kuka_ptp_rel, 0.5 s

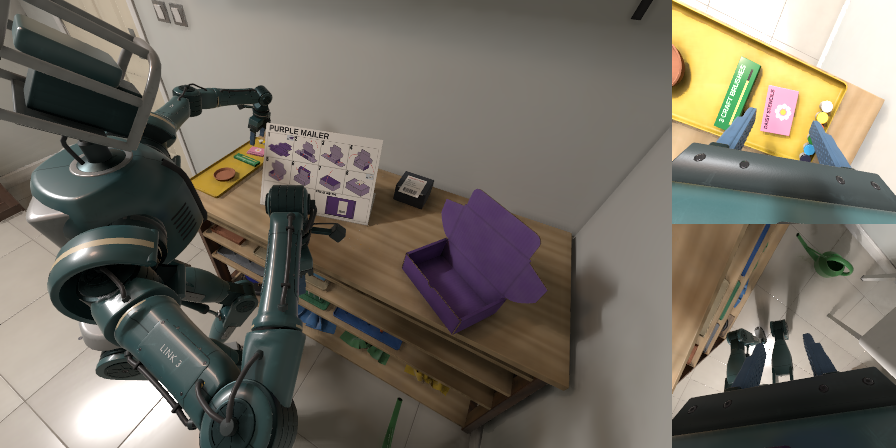R joints 97 61 -77 130 105 -102 72, 328 -219 242, 0 1 -100, -1 -100 -1, 52. L joints 79 75 -92 54 81 -87 121, 366 688 78, -23 18 -96, 63 78 0, 75. Torso joints 323. Base. Camera 269 -591 776, 25 66 -71, 94 -34 3

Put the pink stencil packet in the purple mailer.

R: PTP_REL {A1 -0.02, A2 0.09, A3 0.00, A4 0.03, A5 -0.01, A6 0.03, A7 -0.06}
L: PTP_REL {A1 -6.81, A2 -1.14, A3 -0.65, A4 -1.07, A5 2.85, A6 7.01, A7 1.04}
